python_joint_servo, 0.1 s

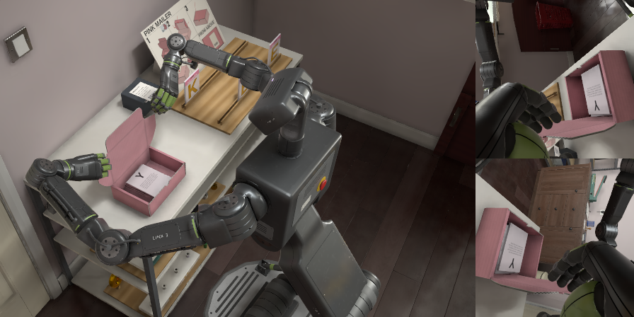R joints 80 22 -62 43 122 -96 -143, 593 -94 983, 34 62 -71, -88 47 0, 40, tips 15 19 125, 21 74 125, 4 74 125, -12 75 121, -27 76 110. L joints 65 43 -41 63 115 -98 -134, 555 240 975, 46 -54 -71, 76 65 0, 39, tips 15 -20 124, 21 -74 125, 4 -74 126, -12 -75 122, -27 -77 109. Torso joints 381. Base. Camera -375 861 2221, 36 -56 -75, -82 -58 4
right.servo_j([1.396, 0.389, -1.089, 0.758, 2.130, -1.679, -2.490])
right.gripper.move(0.040)
right.move_thumb(0.015, 0.019, 0.125)
right.move_index(0.021, 0.074, 0.125)
right.move_middle(0.004, 0.074, 0.125)
right.move_ring(-0.012, 0.075, 0.121)
right.move_little(-0.027, 0.076, 0.110)
left.servo_j([1.131, 0.745, -0.722, 1.099, 2.009, -1.715, -2.340])
left.gripper.move(0.039)
left.move_thumb(0.015, -0.020, 0.124)
left.move_index(0.021, -0.074, 0.125)
left.move_middle(0.004, -0.074, 0.126)
left.move_ring(-0.012, -0.075, 0.122)
left.move_little(-0.027, -0.077, 0.109)
torso.move(0.381)
base.move(0.000, 0.000, 0.000)

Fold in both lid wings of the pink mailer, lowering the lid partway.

right.servo_j([1.393, 0.394, -1.088, 0.772, 2.130, -1.674, -2.484])
right.move_middle(0.004, 0.075, 0.125)
right.move_little(-0.027, 0.076, 0.109)
left.servo_j([1.131, 0.747, -0.720, 1.104, 2.011, -1.714, -2.335])
left.gripper.move(0.040)
left.move_thumb(0.015, -0.019, 0.124)
left.move_index(0.021, -0.073, 0.125)
left.move_ring(-0.012, -0.076, 0.122)
